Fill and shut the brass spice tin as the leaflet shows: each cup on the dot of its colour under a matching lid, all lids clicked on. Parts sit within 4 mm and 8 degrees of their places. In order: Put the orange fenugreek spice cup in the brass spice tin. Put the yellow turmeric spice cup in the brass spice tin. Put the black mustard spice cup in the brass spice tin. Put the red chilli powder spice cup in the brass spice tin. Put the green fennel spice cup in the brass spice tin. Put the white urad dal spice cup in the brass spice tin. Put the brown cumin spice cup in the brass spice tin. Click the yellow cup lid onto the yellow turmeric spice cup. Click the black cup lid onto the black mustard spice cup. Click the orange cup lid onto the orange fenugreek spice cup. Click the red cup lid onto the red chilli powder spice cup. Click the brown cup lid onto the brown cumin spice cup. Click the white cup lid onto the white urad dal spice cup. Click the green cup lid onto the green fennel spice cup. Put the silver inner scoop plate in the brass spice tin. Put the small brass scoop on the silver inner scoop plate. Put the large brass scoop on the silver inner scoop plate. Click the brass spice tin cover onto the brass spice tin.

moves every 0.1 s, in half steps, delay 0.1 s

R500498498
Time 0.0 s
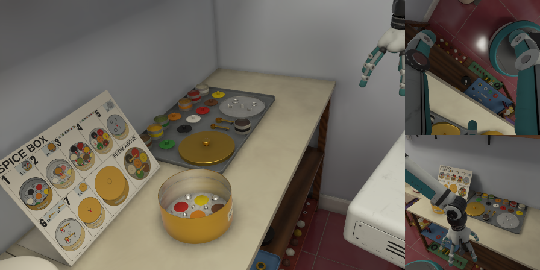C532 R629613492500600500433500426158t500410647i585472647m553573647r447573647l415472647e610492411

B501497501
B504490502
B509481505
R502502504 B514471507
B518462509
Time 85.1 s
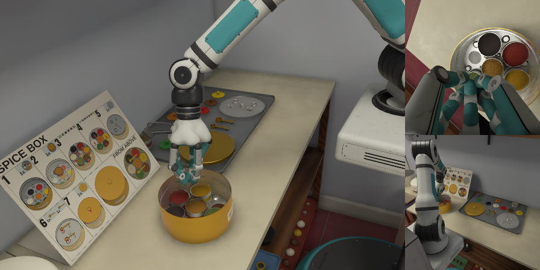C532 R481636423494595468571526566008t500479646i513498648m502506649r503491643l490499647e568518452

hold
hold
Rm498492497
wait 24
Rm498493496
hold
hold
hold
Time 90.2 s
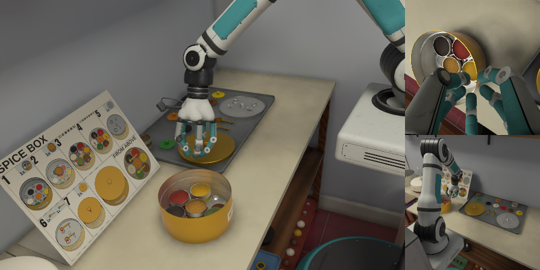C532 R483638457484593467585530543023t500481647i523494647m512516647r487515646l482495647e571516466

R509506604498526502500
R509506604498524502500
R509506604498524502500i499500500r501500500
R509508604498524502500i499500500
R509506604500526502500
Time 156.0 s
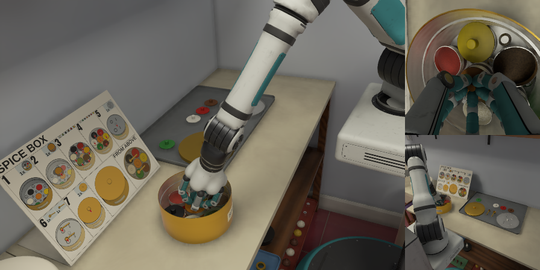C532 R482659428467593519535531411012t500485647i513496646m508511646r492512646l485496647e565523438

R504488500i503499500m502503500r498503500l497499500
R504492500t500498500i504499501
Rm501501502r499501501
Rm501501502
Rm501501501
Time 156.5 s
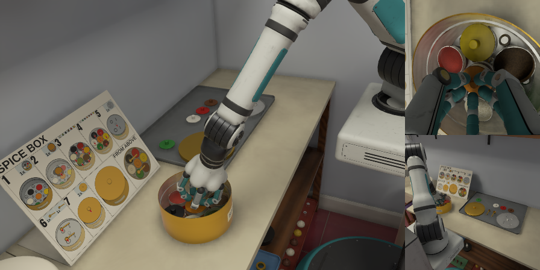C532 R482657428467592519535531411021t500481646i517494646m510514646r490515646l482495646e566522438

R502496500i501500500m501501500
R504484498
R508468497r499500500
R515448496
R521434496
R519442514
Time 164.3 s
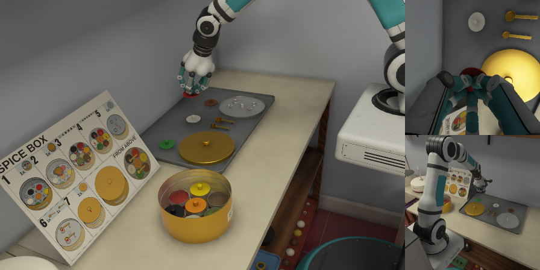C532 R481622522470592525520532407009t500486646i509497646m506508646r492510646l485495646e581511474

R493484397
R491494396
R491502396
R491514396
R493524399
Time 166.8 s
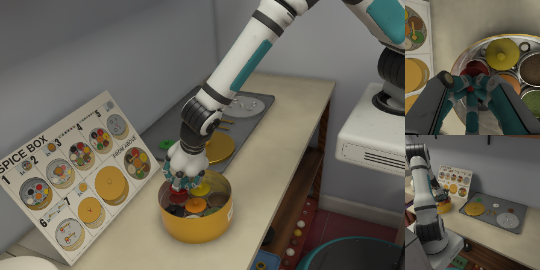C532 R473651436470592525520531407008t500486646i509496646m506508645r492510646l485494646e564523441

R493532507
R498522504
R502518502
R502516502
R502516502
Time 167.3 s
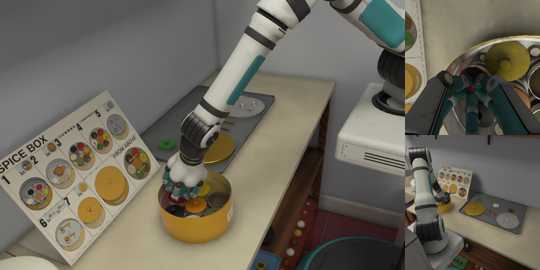C532 R471659437470592525520531407008t500486646i509496646m506508645r492510646l485494646e559528441

R502520504
R500526504
R500528504t500506497i493503496m496495497r505494496l508503496
R500518504t500502499i498501499m499498499r502498499l503501499
R502506504t500501500i501501501m500501501r500501501l500501500
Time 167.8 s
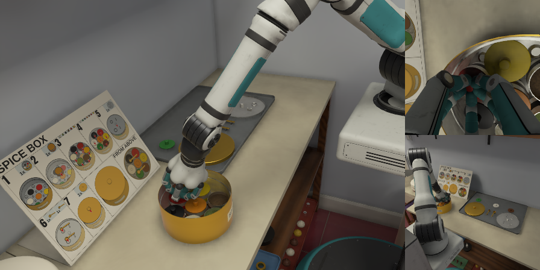C532 R471660437469592525519532407008t500485647i509495646m505506645r491509645l484493647e558529440

R502498504t500500499m501502501l500500499
R502492504t500500499i502500500m501502500r500502500l500500499
R504490502t500499500r499502500l500500499
R504488502t500497500i503499499m502503499r498503499l497499500
R504486500t500496500i504499500m502503500r497503499
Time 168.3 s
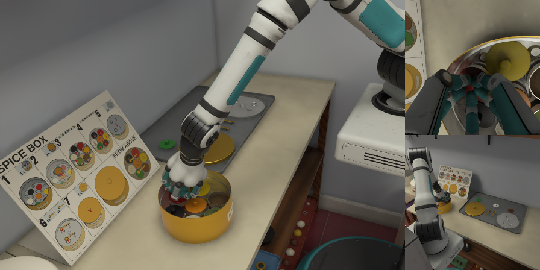C532 R471659438470592525520531407012t500483647i511495646m507509645r491511646l483493646e559528441

R504486500t500498500m503504501r498503500
Ri506499501m503505501l500501500
Rm503504501r500502501l501501500
Rm502503501
R502496500
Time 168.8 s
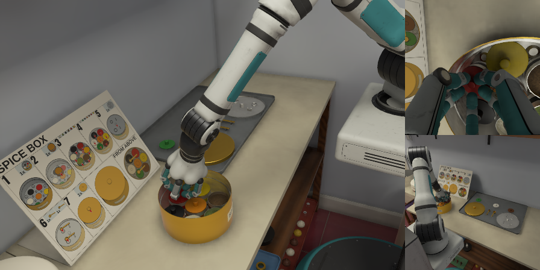C532 R471657438470592525520531407021t500481647i517494647m510514646r489515646l481493647e560527441

hold
hold
R504486498
R507470495
R515448492
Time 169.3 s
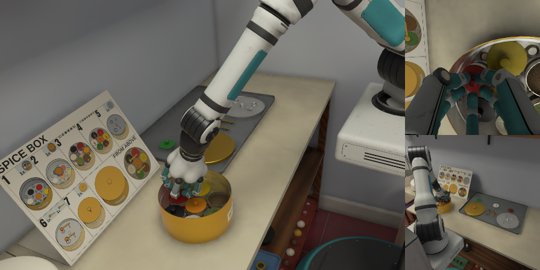C532 R471655437470592525520531407022t500481647i518494647m511515646r489515646l481493647e560526441

R519436492
R519442510500500498500
R517462534500502496500
R513484564501504492500
R511500588501506490500
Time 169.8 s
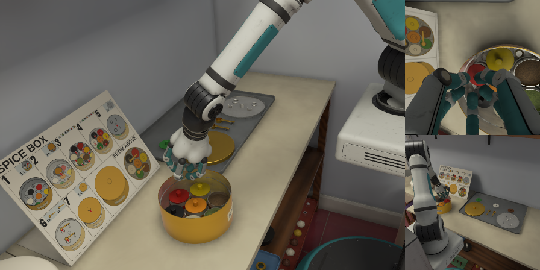C532 R475642441471592525519531407022t500481647i518494647m511515646r489515646l481494647e569518444

R509508602503506490500
R511508606503506492500
R511508606503506492500
R511508606503506490500
R511508606503506490500
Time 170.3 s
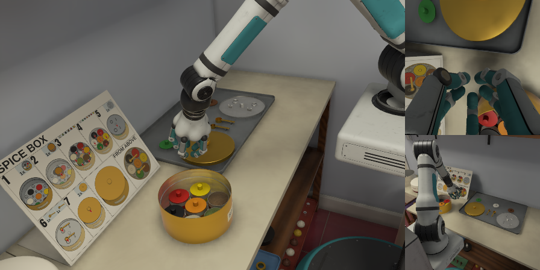C532 R478645469481594528517531407022t500481647i518494647m511515646r489515646l481493647e567518454

R511508606503506490500
R511508606503506490500
R511508604503506490500
R511508604503506492500
R513508606503506492500
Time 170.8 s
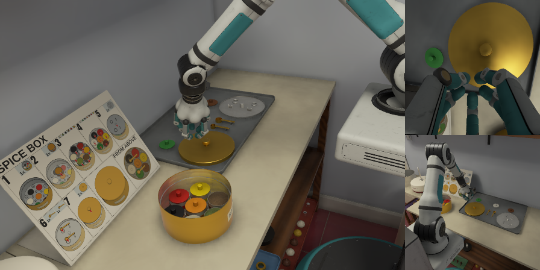C532 R481648499492595530515531406022t500481647i518494647m511515646r489515646l481493647e563522466

R511508606503506490500
R511508606503506490500
R511508606503506492500
R511508606503506492500
R511508604501506490500
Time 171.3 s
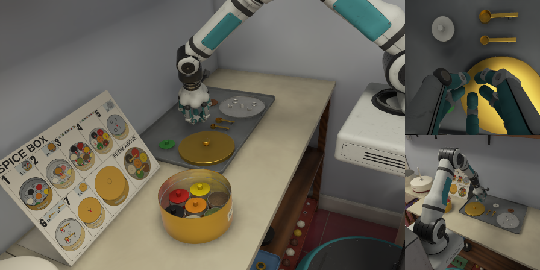C532 R483651528502595532512531406022t500481647i518494647m511515646r489515646l481494647e559529479

R511508604501506490500
R511508606503506490500
R511508606503506490500
R511510606503506492500
R511510604503506492500
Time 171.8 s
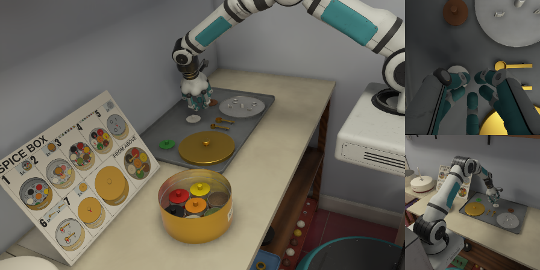C532 R486653557514594532510531405022t500481647i518494647m511515646r489515646l481493647e555541493

R510508596501506492500
R509506585501504492500
R507504563503502494500
R506502537502502498500
R502498514
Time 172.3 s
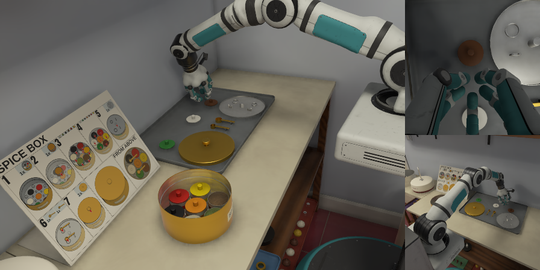C532 R488656580521592532508531405022t500481647i518494647m511515646r489515646l481493647e553558505

R504498504
hold
R502498500
R502498502
R509498511
R520500524
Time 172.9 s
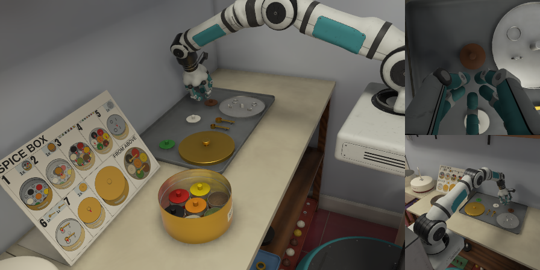C532 R488656581521592532508531405022t500481647i518494647m511515646r489515646l481493647e553560506

R532502542
R537508552
R530522541
R518538522
R509538509
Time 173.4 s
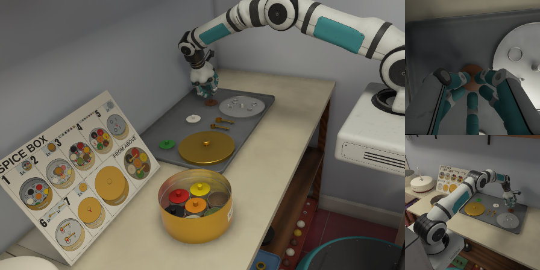C532 R495659591521592532508531405022t500481647i518494647m511515646r489515646l481493647e555563511

R504534502
R502526500
R502520498
R502508498
hold
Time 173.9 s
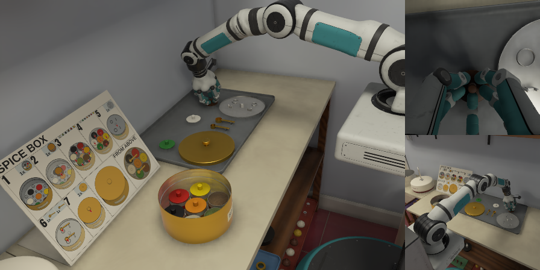C532 R496667593521592532508531405021t500481647i518494647m511515646r490514646l481493647e555568513

Rr498503502
Rt500502500i498501500m499499500r499502502l501501500
Rt500506500i495502500m497496500r501499502l504502500
hold
Rt500506500i495502500m497496500r502498501l505502500
Rt500502500i494502500m497496500r502497501l505501500
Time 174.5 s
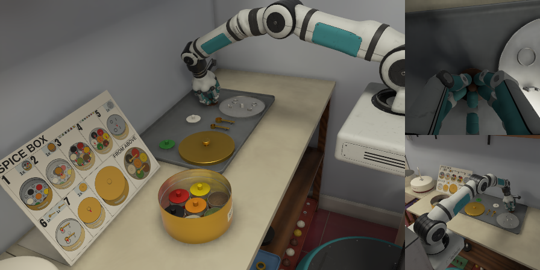C532 R496668592521592532508532405014t500485647i515495647m509513647r492511646l484495647e555568513

Rt500500499i499500499m497496500r499501500l505501500
Rt500500499m500499500l505502500
Rt500504498i495502498m498498498r501499499l502501499
Rt500507497i490504496m496494496r504494497l506502496
Rt500510495i486505493m492490493r507490494l510503493
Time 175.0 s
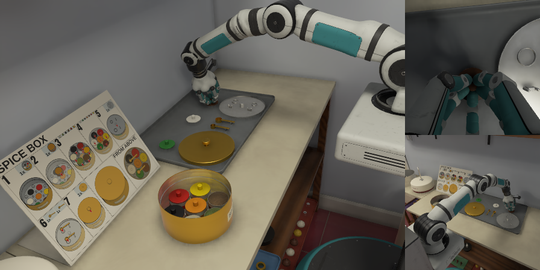C532 R496668592521592532508532405011t500486647i514495648m508511647r492511646l488496647e555568513

Ri486504492m492489493r507490494l511503493
R502490500m493490493
R502474498
R503446490i487504493
R502426480500502500500
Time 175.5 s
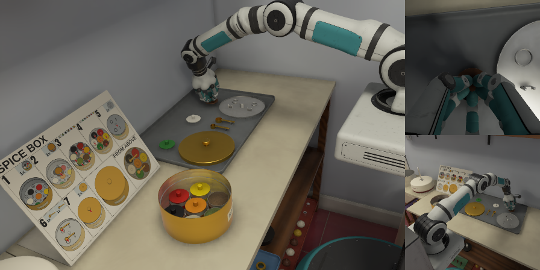C532 R496664592521592532508531405009t500487647i512496647m507510647r493510646l488496647e555567512

R500420460500506500500
R500428442500508498500
R500436426500508498500
R499446413500510500500
R500448407498512500500
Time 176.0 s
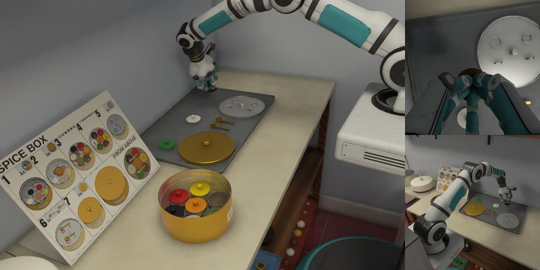C532 R495645577523592532502532405009t500487647i512496648m507510647r493510646l488496647e557549504

R500450407498512500500
R500450409498512500500
R500450409498510500500
R500450407498510500500
R500452407500512500500
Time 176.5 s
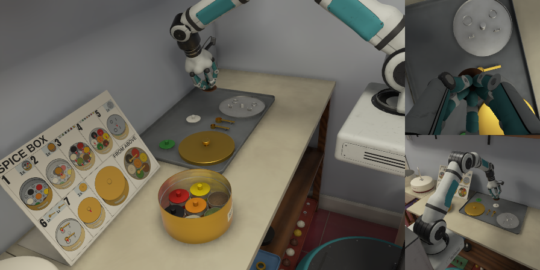C532 R495632552526592529493532405009t500487647i512496648m507510647r493510646l488496647e561533491

R502454408500512498500r507492494l511504493
R500456407498512498500
R500460405498512500500
R500468403498512500500
R501476400498512500500
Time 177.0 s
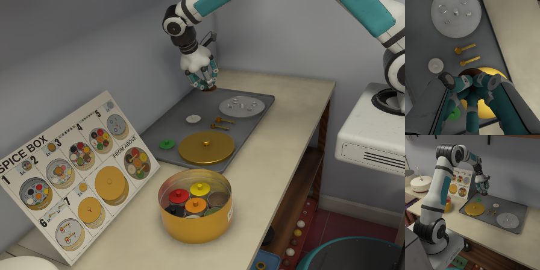C532 R495620525529592526482532407009t500487647i512496648m507510647r493510646l488496646e565523479

R499484399498512500500
R499494397498512500500
R499504397500512500500
R501512400500512500500
R500518401498510500500
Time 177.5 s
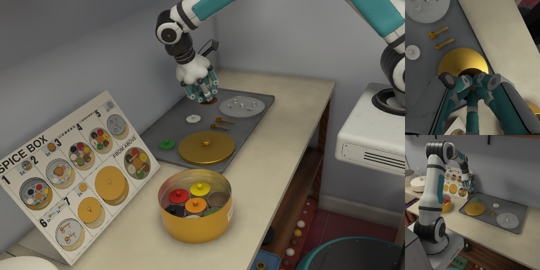C532 R494619497532592523472532410009t500487647i512496648m507510647r493510646l488496646e566520468

R500526401498510500500
R500532403498512500500
R500534403498512500500
R500534405498510500500
R500534403500510500500
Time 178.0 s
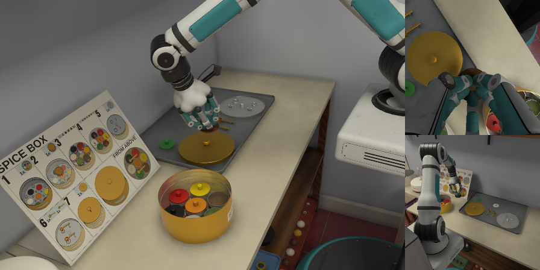C532 R493627469535592519463532413009t500487647i512496648m507510647r493510646l488496646e563522459

R500534403500512502500
R500534405498512502500
R502534408498510500500
R501532414498510500500
R500526422498508502500
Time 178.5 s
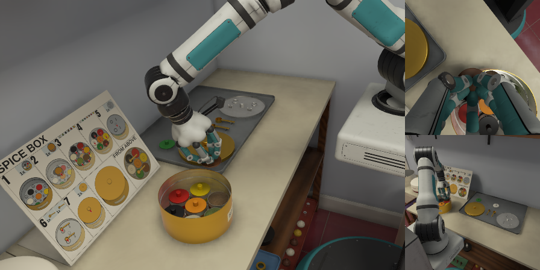C532 R493637443536592516454532417009t500487647i512496648m507510647r493510646l488496646e558527448

R502518444498506502500
R501510468500504500500
R501504486
hold
hold
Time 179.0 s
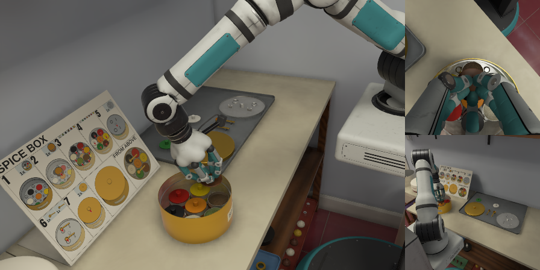C532 R492641432537592514451532419009t500487647i512496648m507510647r493510646l488496646e555531443

hold
R504508502498500502500
R506520503
R510538503
R512552503
R516552504t500508496i486505492r508492494
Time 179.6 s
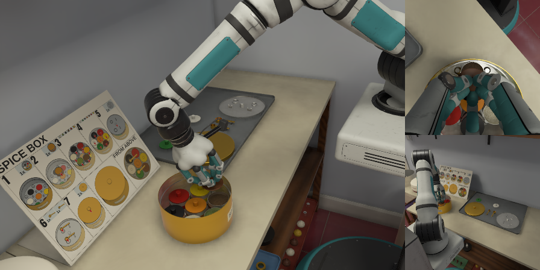C532 R493646432536592513451531419009t500487647i512496648m507510647r493510646l488496646e554532443

R517542506
R513532505
R508522503
R506518501
R504516500
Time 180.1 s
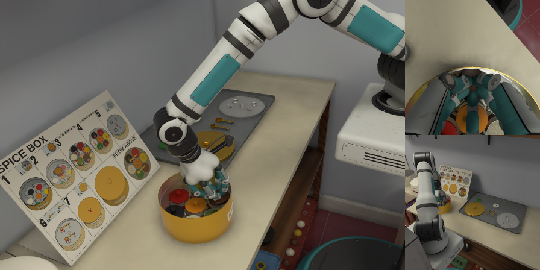C532 R496658433536592513451531419009t500487647i512496648m507510647r493510646l488496646e551536442

R504516500
R506520503
R508526503t500509495i486504492r506491495l510504494
R508526503t500507497i490503495m494493496r504494497l507503496
R508516503t500503498i496502498m498499499r501499499l502502499
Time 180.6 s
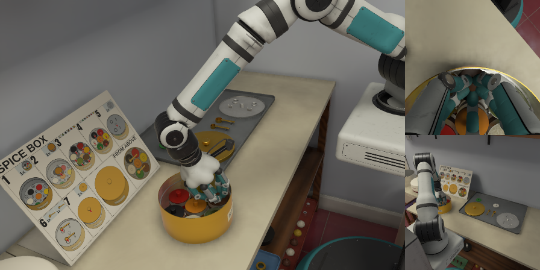C532 R496660433536592513451531419008t500486647i513495648m508508646r494508645l489495646e550537442

R508504503t500501500i500501500m499502501r499502501l499501501
R508496503t500500499m500502501l498501501
R506492503i500500499m500502500r499502500l498501500
R504488500t500500499i500500499m500502500r499502500
R504486500t500497500i502499499m502503500r498503500l497499500
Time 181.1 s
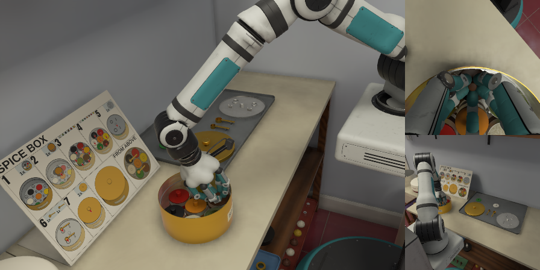C532 R496659433536592513451531419012t500484647i515495648m509510647r493510646l487495646e551537442

R502486500t500495500i506498499m503505500r496505501l495498500
R502488500t500496500i505498499l495499500
R502490500
hold
hold
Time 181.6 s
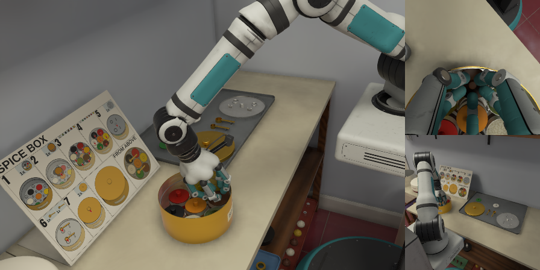C532 R496657433536592513451531419022t500480647i517495646m511515646r489515646l482494646e552535442

hold
R500486500i504498502
R496470498
R490450495
R484436498t500501500i499500500
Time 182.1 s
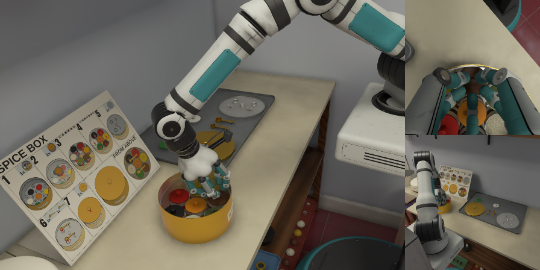C532 R495652433536592513451531419023t500480647i520493647m512516647r488516646l482494646e553534442

R480442516498502504500
R484460539495502506500
R489480567493504509500
R491496589491506511500
R491504602491506513500
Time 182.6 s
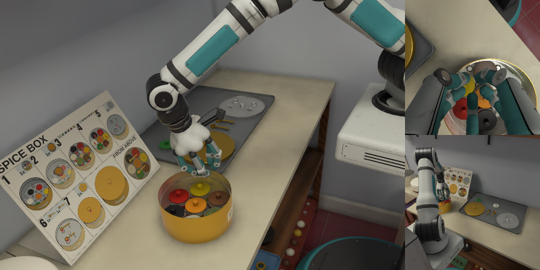C532 R490642443531595508447525419023t500481647i519493647m512516647r488516646l482494646e556529448

R491506606490506515500
R491504606490506515500
R491504606491504513500
R491506606493504513500
R491506606492506515500
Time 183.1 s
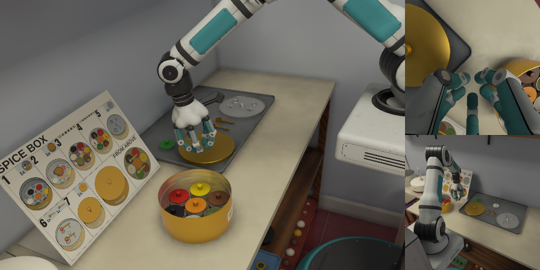C532 R487644469521598498441511420023t500481647i519493647m512516647r488516646l482494646e559526463

R493504606492506515500
R493504606490506515500
R491504606490506515500
R489504605492506515500
R491506604492506515500
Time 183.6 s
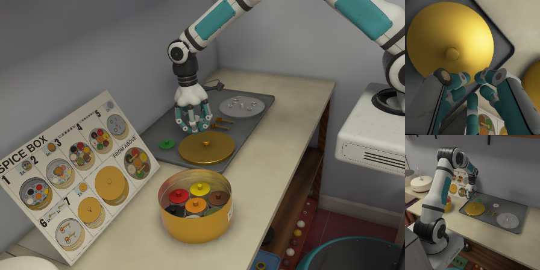C532 R483646501505599488436494423023t500481647i519493647m512516647r488516646l482494646e560528478

R491506604492506515500
R491504606492506515500
R491504606492506515500
R493506606492506515500
R493506606492506517500
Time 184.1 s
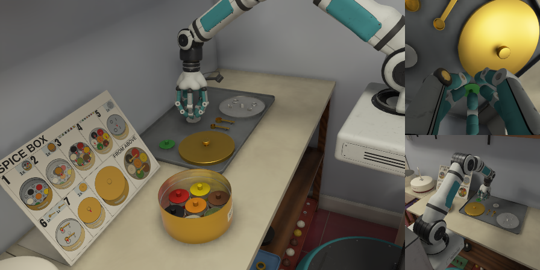C532 R479648530491598480434479428023t500481647i519493647m512516647r488516646l482494646e560535494

R491506606492506517500
R491506604492506515500
R492506596495506513500
R493504584495506513500
R496502558497504510500
